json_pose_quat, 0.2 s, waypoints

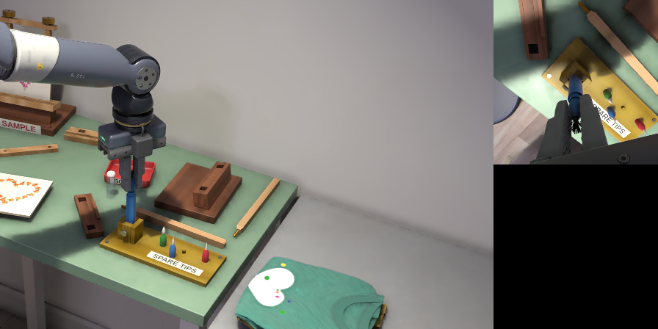R 610 -247 137, 0 -1 -100, 89 -45 0, 12. Camera -284 -845 850, 79 33 -52, 44 -89 11
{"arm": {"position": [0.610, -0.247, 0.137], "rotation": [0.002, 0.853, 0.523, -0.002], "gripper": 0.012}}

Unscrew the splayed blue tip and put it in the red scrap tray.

{"arm": {"position": [0.610, -0.247, 0.141], "rotation": [0.002, 0.704, 0.710, -0.002], "gripper": 0.000}}
